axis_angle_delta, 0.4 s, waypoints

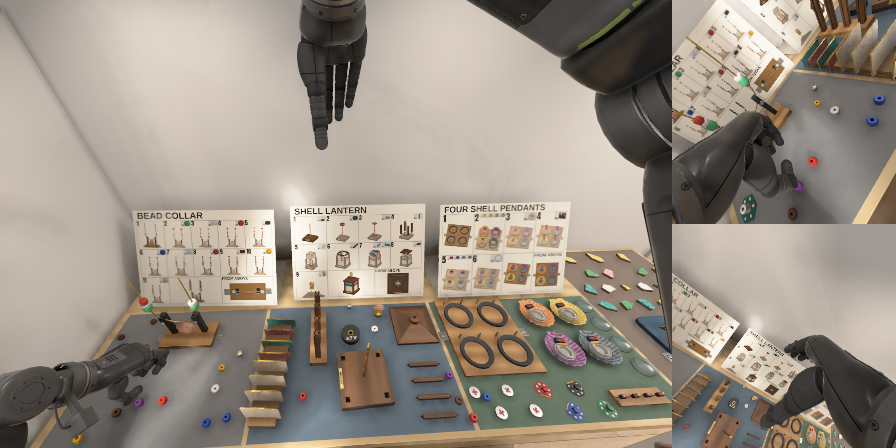R 436 -1 579, 0 0 -100, 100 0 0, 96, tips 15 -12 123, 21 106 124, 4 106 125, -13 107 122, -28 104 102. L 327 394 73, 1 2 -100, -90 43 0, 14, tips 17 -26 106, 18 -65 107, 6 -44 74, -10 -40 65, -21 -39 59. Base. Head -3 36. Camera 82 -2 675, 80 -4 -60, -5 -100 0

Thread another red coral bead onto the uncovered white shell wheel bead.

right position: 0.0 0.0 0.0; rotation: 0.34 0.94 -0.08 0.1
left position: -1.6 -0.9 -4.8; rotation: -0.36 0.18 0.91 3.5; gripper: 1.3; thumb: 0.0 -0.2 0.1; index: -0.1 -0.2 0.1; middle: 0.0 0.0 0.1; ring: 0.0 0.0 0.1; little: 0.0 0.0 0.1
base: 0.0 0.0 0.0
